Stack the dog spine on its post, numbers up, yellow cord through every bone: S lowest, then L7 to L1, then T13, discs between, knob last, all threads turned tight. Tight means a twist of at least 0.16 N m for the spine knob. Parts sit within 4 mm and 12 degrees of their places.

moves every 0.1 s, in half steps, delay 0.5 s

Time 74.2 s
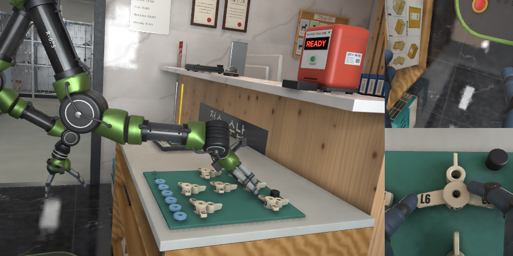C512 R549587475567571523539493408074t500454645i512529645m488561646e433536441 L379642551522597511412524459126t500575645i512426647m488426647e320531524

hold
R498496502
hold
Rt500531494m500454495
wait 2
R500484498m500456496
R498468500
R493436507
R485414521m500455496
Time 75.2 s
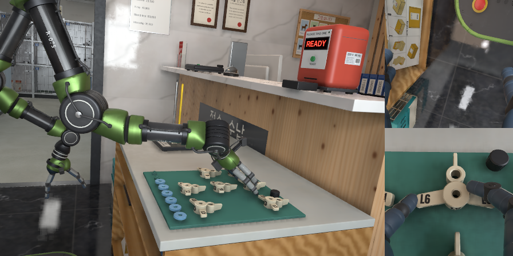C512 R549587475567571523539493408074t500454645i512529645m488561646e433536441 L379642551522597511412524459126t500575645i512426647m488426647e320531524

R468400545
R452400570500498500500
R439406592
R432412601
R429416606500498498500
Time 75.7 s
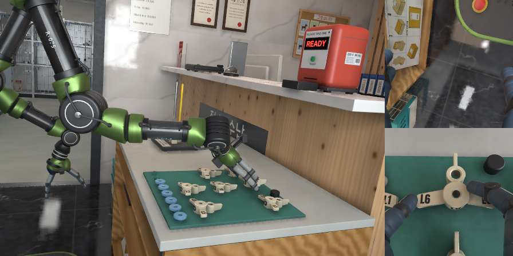C512 R549583475567571523539493408074t500454645i512529645m488561646e433536441 L379642551522597511412524459126t500575645i512426647m488426647e320531524

R429416606500496498500
R427416606
R427416606
R427416606
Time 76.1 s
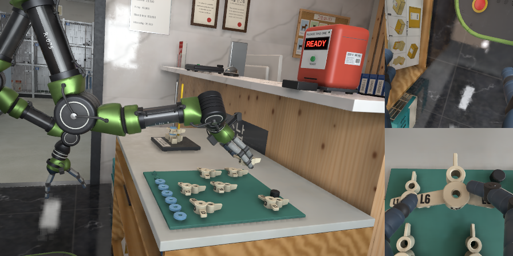C512 R543567484567571523539493408074t500454645i512529645m488561646e428537443 L379642551522597511412524459126t500575645i512426647m488426647e320531524

R429416606502496500500
R429416606
R429416606
R427416606
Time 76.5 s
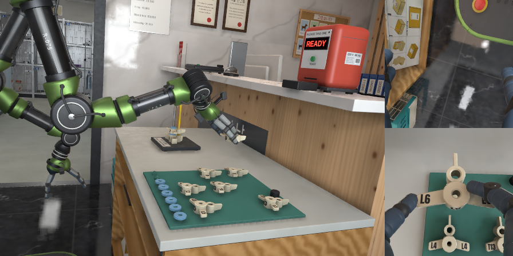C512 R532554501567571523540492409074t500454645i512529645m488561646e423539447 L379642551522597510412524459126t500575645i512426647m488426647e320531524

R429416606500496500500
R427416606
R429416606
R427418608
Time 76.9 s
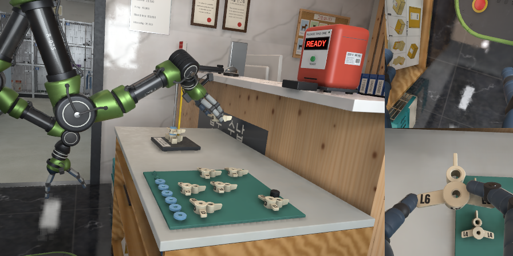C512 R521541518567570524541492409074t500454645i512529645m488561646e423538452 L379642551522597510412524459126t500575645i512426647m488426647e320531524

R425424608500496502500
R422432613
R420442615
R419452618502498500500
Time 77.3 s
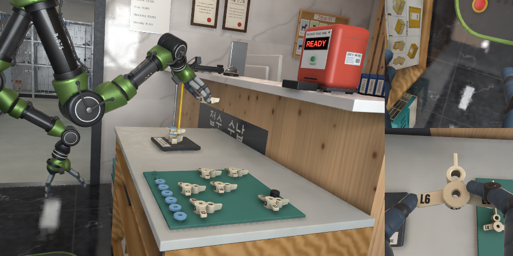C512 R510528536566571525543492410074t500454645i512529645m488561646e425536460 L379642551522597510412524459126t500575645i512426647m488426647e320531524

R421464617502498500500
R430476600
R445486579
R463492552
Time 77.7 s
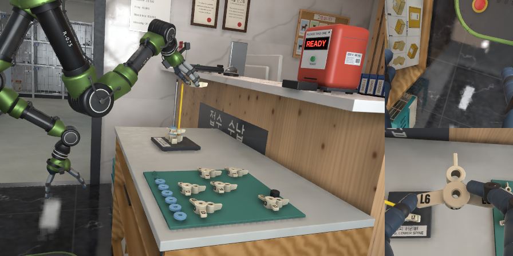C512 R498516553566571526544492410074t500454645i512529645m488561646e427531473 L379642551522597510412524459126t500575645i512426647m488426647e320531524

R476496530502498500500
R488498514
R492498503
hold
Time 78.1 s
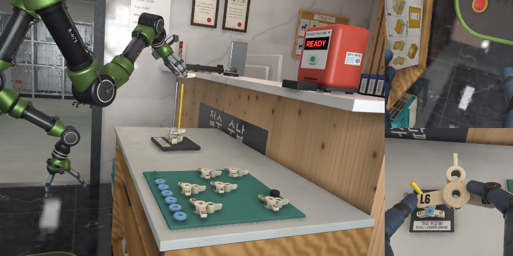C512 R487510570565571527544493411074t500454645i512529645m488561646e425526485 L379642551522597510412524459126t500575645i512426647m488426647e320531524

hold
hold
hold
hold
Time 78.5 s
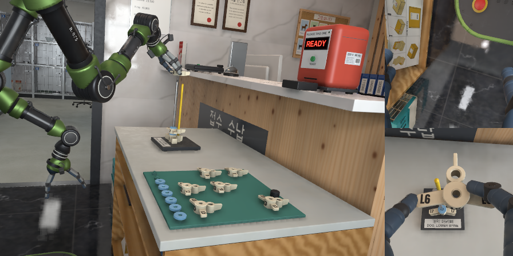C512 R481509579565571527545493411074t500454645i512529645m488561646e424524489 L379642551522597510412524459126t500575645i512426647m488426647e320531524

hold
R499498494
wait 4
R500502514
R503504532
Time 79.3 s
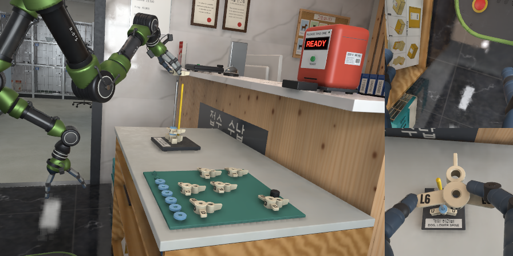C512 R481509579565571528545493411074t500454645i512529645m488561646e424524489 L379642551522597510412524459126t500575645i512426647m488426647e320531524

R505510546
R505514546
R503516534
R502520516
R501526504
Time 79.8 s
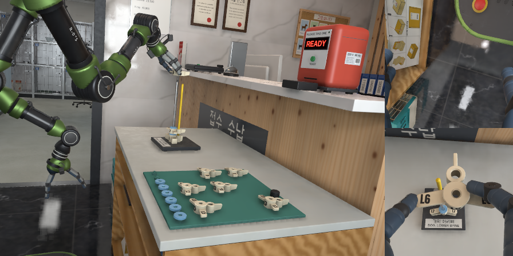C512 R481509580565571528545493411074t500454645i512529645m488561646e424524489 L379642551522597510412524459126t500575645i512426647m488426647e320531524

R500534498i500492498m500454496
R499542496
R497552496
R497570496
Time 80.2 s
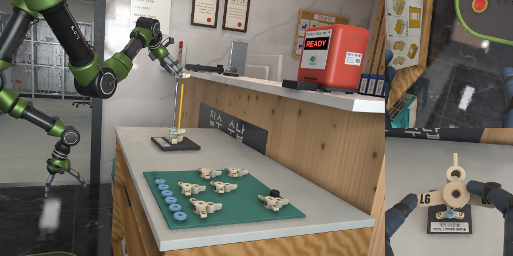C512 R482512587565571527545493411074t500454645i512529645m488561646e424521493 L379642551522597510412524458126t500575645i512426647m488426647e320531524

R497590496
R497610496
R500620498
R500624498
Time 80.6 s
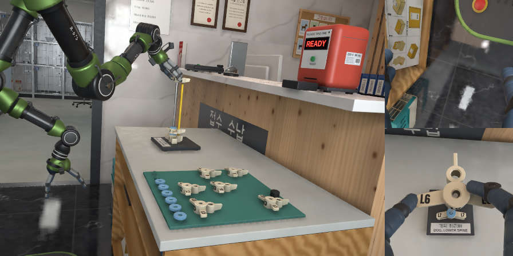C512 R482518588565571528545493411073t500454645i512529645m488561646e423523491 L379642551522597510412524459126t500575645i512426647m488426647e320531524

R499626496
R497624496
R497620496
R497598496
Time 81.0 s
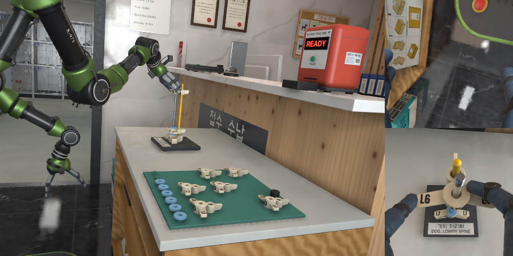C512 R482532588565571527545493411073t500454645i512529645m488561646e421526486 L379642551522597510412524458126t500575645i512426647m488426647e320531524

R497576496
R497550496
R499532496500500500500t500524496i500494498m500469500
Rt500508500i500498500m500488502
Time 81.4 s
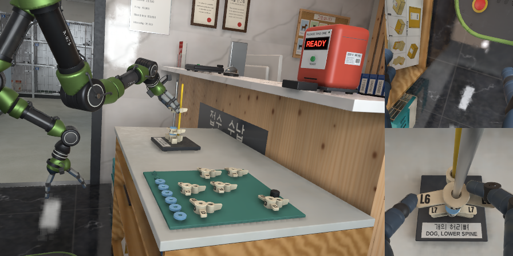C512 R482550588565571527545493411073t500454645i512529645m488561646e419530481 L379642551522597510412524459126t500575645i512426647m488426647e320531524

R501506494t500499500i500501500m500501500
R503500491t500498500i500502500m500502500
R502498490t500501500i500501500m500501500
R502498490t500499500i500502500m500501500
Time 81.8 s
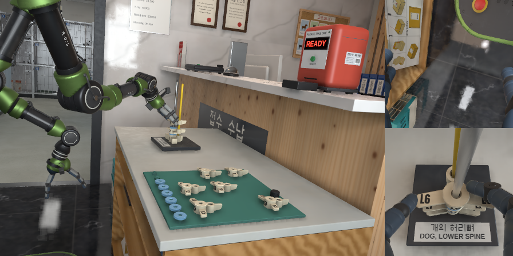C512 R482564588565571528545493411073t500454645i512529645m488561646e417531479 L379642551522597510412524459126t500575645i512426647m488426647e320531524

R502498490t500497500i500506500m500504500
R504498489t500490500i500522501m500510500
Rt500497501i500519501m500501501
R501498494t500490501i500523501m500506501
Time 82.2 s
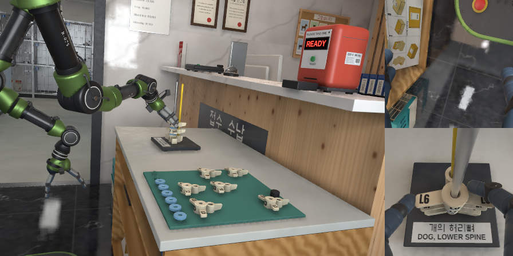C512 R482566587565571527545493411079t500451645i512530645m488562646e417532478 L379642551522597510412524458126t500575645i512426647m488426647e320531524

Rt500495501m500501501
Rt500496500m500500501
Rm500495500
Rt500501500m500493500
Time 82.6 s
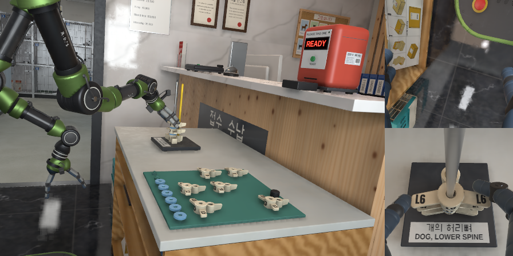C512 R483566586565571527545493411095t500444645i512541646m488569646e417532477 L379642551522597510412524458126t500575645i512426647m488426647e320531524

Rm500493500
Rm500494500
hold
Ri500501500
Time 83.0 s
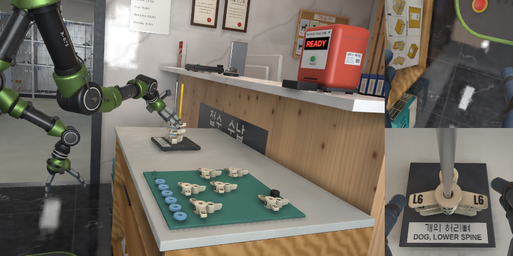C512 R483566586565571527545493411109t500438646i512559647m488570647e417532477 L379642551522597510412524459126t500575645i512426647m488426647e320531524

hold
Ri500502500
Rt500496500i500505500m500504500
Rt500491500i500509500m500509500
Rt500490501i500511500m500511500
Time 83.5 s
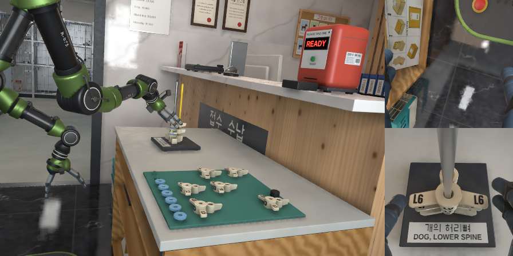C512 R483566586565571527545493411104t500439646i512559647m488561647e417532477 L379642551522597510412524459126t500575645i512426647m488426647e320531524

Rt500490500i500510500m500510500
hold
Ri500502500m500502500
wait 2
R480490489
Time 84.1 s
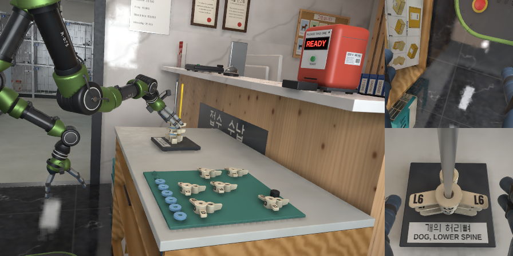C512 R483566586565571527545493411121t500431646i512568647m488569647e417532477 L379642551522597510412524459126t500575645i512426647m488426647e320531524

R458484478500502500500t500504500i500496500m500496500
R432478454500506502500t500512500i500488500m500488500
R421476431503512506500
R440484410504522514500t500510499i500490499m500490499
R470494395505532519500t500510499i500490499m500490499
R495504387506538525500t500511500i500490500m500489500
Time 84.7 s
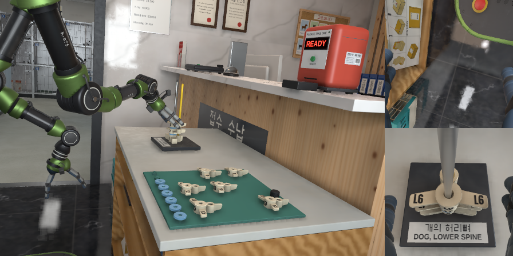C512 R483566586565571527545493411126t500425646i512574647m488574647e417532477 L379642551522597510412524459126t500575645i512426647m488426647e320531524

R509510385506540527500t500512500i500489500m500488500
R513512385508542527500t500512500i500488499m500487499
R513512385508542525500t500512496i500489496m500488495
R515512384506542525500t500512491i500488491m500488490
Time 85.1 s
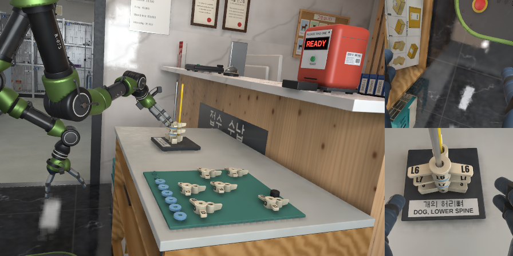C512 R472563577564572525541495409108t500437646i512561647m488562647e411537468 L379642551522597510412524459126t500575645i512426647m488426647e320531524

R515512384506542525500t500513484i500487485m500487485
R515512386506542527500t500512487i500488487m500489488
R515514386506542527500t500511492i500490492m500490493
R515512386506542527500t500502500i500499500m500499500
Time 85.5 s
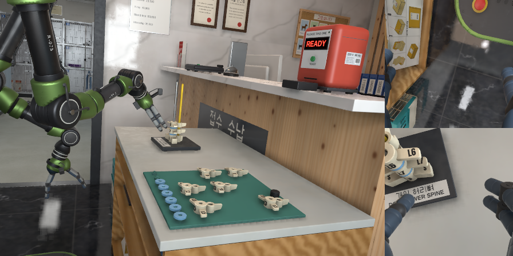C512 R472564559557581515521503402081t500450646i512549647m488548646e408540457 L379642551522597510412524459126t500575645i512426647m488426647e320531524

R515514384506542525500t500506497i500496498m500496498
R515512384506542525500t500504500i500496500m500496500
R515512384506540525500t500507497i500495498m500495498
R515512384506540525500t500512495i500491497m500491497
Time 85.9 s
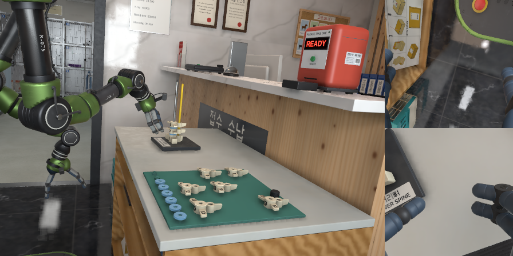C512 R474566542549587507500508400052t500464635i512534636m488533635e404542448 L379642551522597510412524459126t500575645i512426647m488426647e320531524

R515514384506542525500t500502500i500498500m500499500
R515514386506542525500t500507497i500494498m500494498
R515514384506542527500t500495503i500502502m500502502
R514514382506540527500
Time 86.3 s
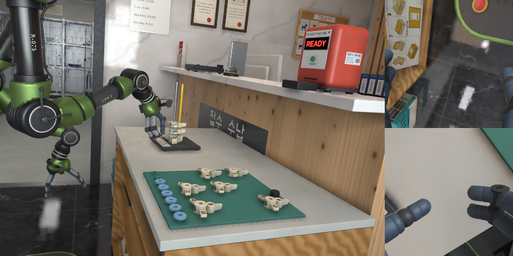C512 R476569524536593501476510403039t500472630i512528631m488528631e400542440 L379642551522597510412524459126t500575645i512426647m488426647e320531524

R516518376506540525500
R515524374505534521500
R515528374504528516500
R512528393502518510500
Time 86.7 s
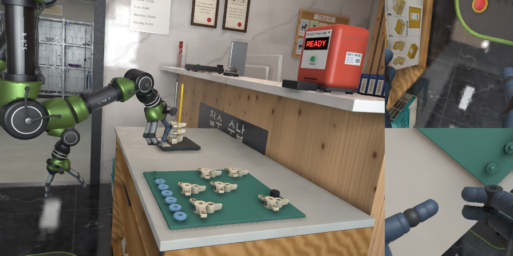C512 R479571503520598498451508413025t500480627i512522629m488521629e395542436 L379642551522597510412524459126t500575645i512426647m488426647e320531524

R510524418
R506518446498504502500
R503512465
hold
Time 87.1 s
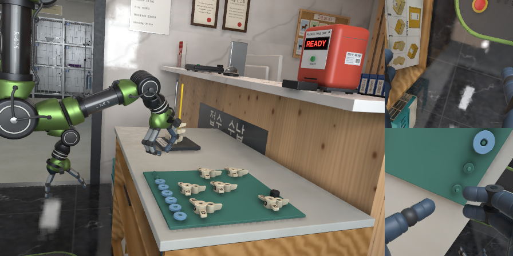C512 R481574484505600499432503426030t500476629i512523631m488522631e392542435 L379642551522597510412524459126t500575645i512426647m488426647e320531524

hold
hold
hold
R500500500
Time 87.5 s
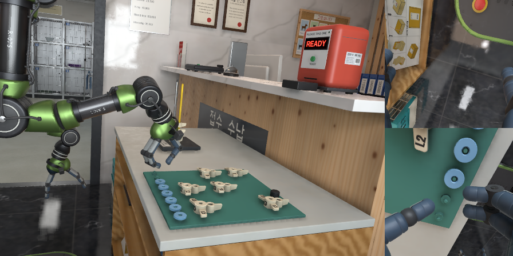C512 R483578469500600501427501432030t500476629i512523631m488523631e388541436 L379642551522597510412524459126t500575645i512426647m488426647e320531524

hold
R500502502
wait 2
R500500502
hold
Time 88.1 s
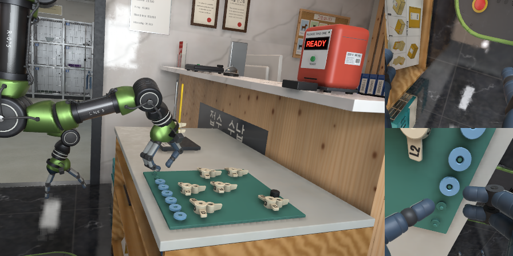C512 R483579467500600500426500432030t500476629i512523631m488523631e388541437 L379642551522597510412524459126t500575645i512426647m488426647e320531524

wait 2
R497518496
R497536494
R495550495
R497550496
R498540498
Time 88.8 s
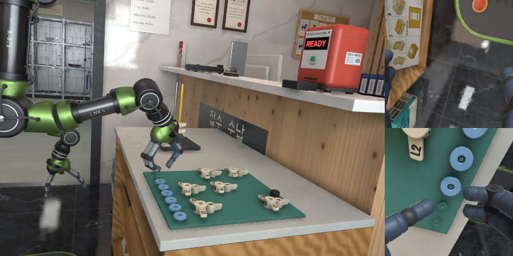C512 R483580467500600500426500432030t500476629i512523631m488523631e388541437 L379642551522597510412524459126t500575645i512426647m488426647e320531524

R500530500
hold
R500508500
hold
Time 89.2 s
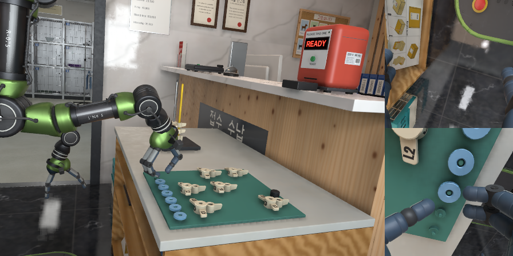C512 R483585467500600500427500432030t500476629i512523631m488523631e387541436 L379642551522597510412524459126t500575645i512426647m488426647e320531524

Rt500504500i500496500m500496500
Rt500505500i500495500m500495500
Rt500505500i500495500m500495500
Rt500505500i500495500m500495500
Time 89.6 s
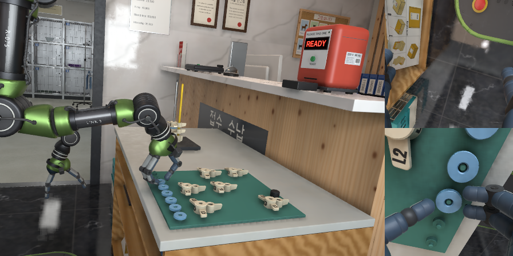C512 R483590467500600500426500432030t500476629i512523631m488523631e386541436 L379642551522597510412524459126t500575645i512426647m488426647e320531524

Rt500500501i500495500m500499500
Rt500499500i500495500
Ri500495500
Rt500502499i500499499m500499499
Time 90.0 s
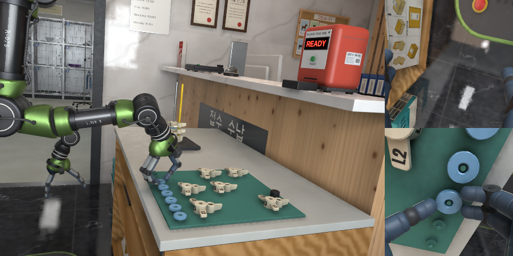C512 R483590466500600500426500432023t500479629i512520631m488519631e386541436 L379642551522597510412524459126t500575645i512426647m488426647e320531524

Rt500505498i500499499m500497499
Rm500498499
Rt500503499
Ri500499499
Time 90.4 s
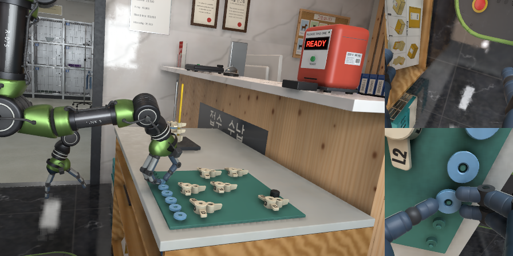C512 R483590466500600500426500432020t500480630i512515631m488518631e386541436 L379642551522597510412524459126t500575645i512426647m488426647e320531524

Rm500498499
Rt500502499
Rt500503499i500498499m500497499
hold
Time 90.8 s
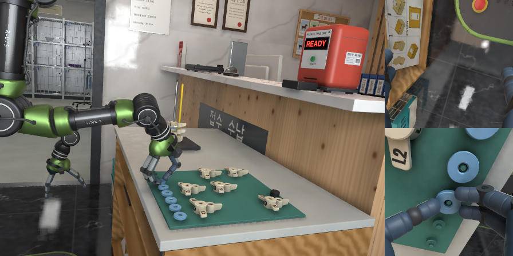C512 R483590466500600500426500432017t500482629i512515631m488518630e386541436 L379642551522597510412524459126t500575645i512426647m488426647e320531524

hold
R500488500
R498470502
R499440508500498500500
R499416520500494500500
R501404548500484498500
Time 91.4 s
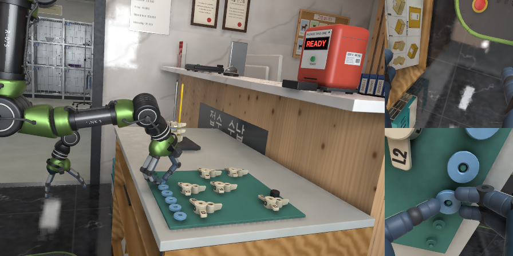C512 R483590466500600500426500432017t500482629i512514630m488518630e386541436 L379642551522597510412524459126t500575645i512426647m488426647e320531524

R500404579500476498500
R500408603502468498500
R501412615502464498500
R500416621502462498500
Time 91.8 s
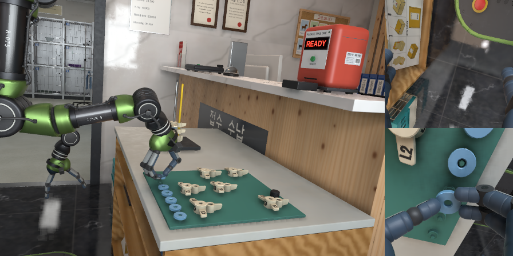C512 R483584467500600500427500432017t500482629i512514630m488518630e387541436 L379642551522597511412524459126t500575645i512426647m488426647e320531524

R501418623502462498500
R499418624501462496500
R498418622501462496500
R498418622501462496500
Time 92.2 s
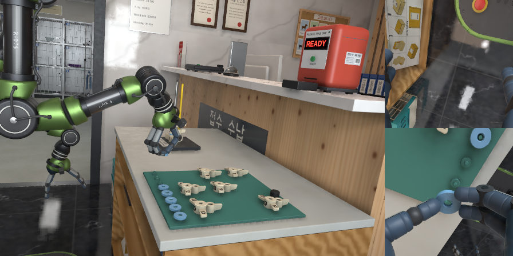C512 R483569479502600500436501423017t500482629i512514630m488518630e393542437 L379642551522597511412524459126t500575645i512426647m488426647e320531524

R500418621502462498500
R501418623502462498500
R501416623502462498500
R498416622501462496500
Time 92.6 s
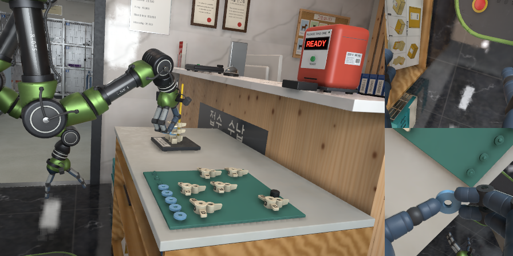C512 R484556499504600500454502411017t500482629i512514630m488518630e406542443 L379642551522597511412524459126t500575645i512426647m488426647e320531524

R498416622501462496500
R498416622501462496500
R498416622502462498500
R499420624502464498500
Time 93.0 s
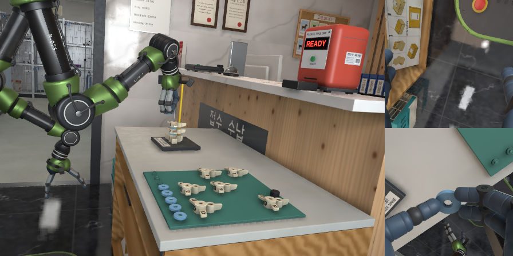C512 R484543519505600502474503404017t500482629i512514630m488518630e420538455 L379642551522597510412524459126t500575645i512426647m488426647e320531524

R499426626501464496500
R500434630501466496500
R498444634501466496500
R498454636502470498500
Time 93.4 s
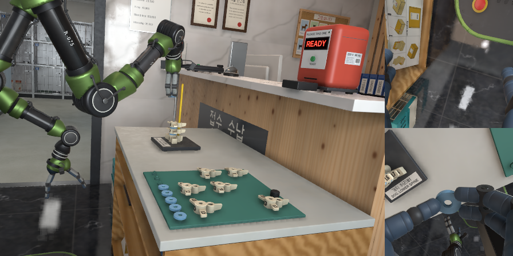C512 R484530539507600503495503400017t500482629i512514630m488518630e431531470 L379642551522597510412524459126t500575645i512426647m488426647e320531524

R498466634502472498500
R499478613504478497500
R499488587504484497500
R501494557504490497500
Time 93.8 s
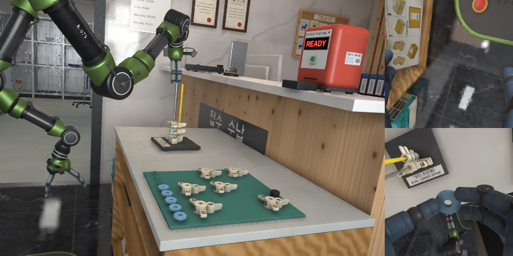C512 R484519559508600504514503401017t500482629i512514630m488518630e439520486 L379642551522597510412524459126t500575645i512426647m488426647e320531524

R499496535
hold
hold
Rt500504498i500499500
